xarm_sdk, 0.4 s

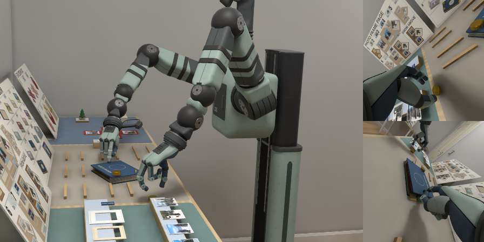R 521 75 16, 7 19 -98, 34 92 21, 0, tips 28 66 79, 24 93 102, 5 34 54, -8 31 49. L 436 432 47, 1 -1 -100, -96 -29 0, 37, tips 13 -15 105, 20 -64 106, 6 -64 105, -9 -34 55. Base. Camera 655 1667 469, -22 -96 -19, -97 22 3
right.set_servo_cartesian([521.0, 75.5, 16.1, 168.0, 0.1, 159.7])
right.set_gripper_position(0)
right.move_thumb(27.8, 66.0, 79.4)
right.move_index(24.1, 92.6, 101.7)
right.move_middle(4.6, 33.5, 53.8)
right.move_ring(-8.4, 31.4, 49.4)
left.set_servo_cartesian([436.2, 431.6, 46.9, -179.8, -0.5, -73.0])
left.set_gripper_position(388)
left.move_thumb(12.6, -14.5, 104.5)
left.move_index(19.6, -64.2, 105.6)
left.move_middle(5.6, -63.7, 105.0)
left.move_ring(-8.6, -34.0, 55.2)
base.move(0.0, 0.0, 0.0)

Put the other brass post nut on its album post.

right.set_servo_cartesian([519.8, 73.3, 8.2, 169.7, 0.2, 159.6])
right.move_thumb(27.2, 66.7, 79.6)
right.move_index(23.1, 83.9, 104.4)
right.move_middle(4.6, 33.5, 53.7)
right.move_ring(-8.4, 31.4, 49.3)
left.set_servo_cartesian([437.4, 431.0, 24.9, -179.9, -0.5, -73.5])
left.set_gripper_position(389)
left.move_thumb(12.7, -14.4, 104.5)
left.move_index(19.5, -64.1, 105.6)
left.move_middle(5.5, -64.1, 105.2)
left.move_ring(-8.6, -34.0, 55.3)
base.move(0.0, -0.1, 0.0)
